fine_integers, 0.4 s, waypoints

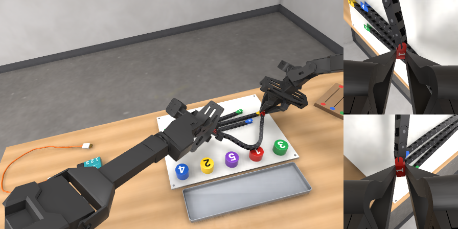R 431 -229 68, 27 42 -87, 39 78 50, 12. L 422 -39 71, 44 -43 -79, -31 75 -58, 12. Camera 1 141 635, 68 -11 -72, -29 -95 -13
43130,-22887,6760,6859,27998,7258,1152,42214,-3900,7050,-6181,26107,-7793,1158

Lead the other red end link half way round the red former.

41548,-19896,6176,1458,29457,8897,903,40404,-10063,6549,-920,27476,-9600,873
